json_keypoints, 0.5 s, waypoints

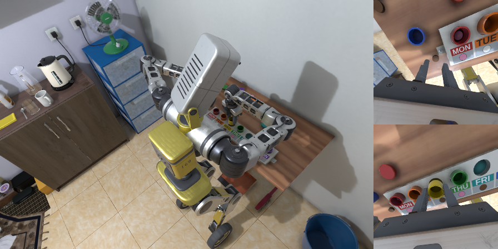R 336 70 56, 0 0 -100, -12 -99 0, 37. L 291 267 56, 0 0 -100, -54 -84 0, 33. Base. Camera -236 -494 1047, 29 56 -78, 78 -61 -15
{"right": {"points": [336.4, 70.1, 175.7, 339.8, 98.4, 55.7, 332.7, 41.7, 55.7]}, "left": {"points": [291.1, 266.9, 176.0, 276.5, 244.3, 56.1, 305.1, 288.8, 55.9]}, "base": [0.0, 0.0, 0.000]}

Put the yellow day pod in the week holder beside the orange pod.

{"right": {"points": [336.6, 69.5, 167.8, 340.0, 96.4, 47.8, 333.3, 42.8, 47.8]}, "left": {"points": [291.2, 266.8, 155.1, 276.6, 244.3, 35.2, 305.1, 288.8, 35.0]}}
